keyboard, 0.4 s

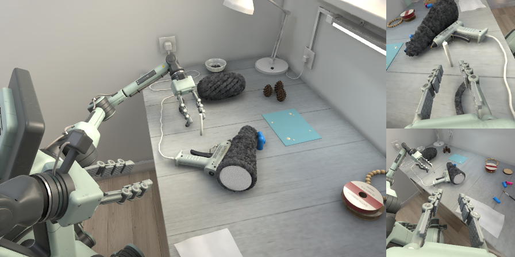R -128 400 349, 47 57 67, 70 23 -68, 43. L -15 659 872, 35 57 -74, -90 0 -43, 43. Camera 718, -2 64 77, 100 4 0

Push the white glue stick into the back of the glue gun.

L> d14 f18 s26
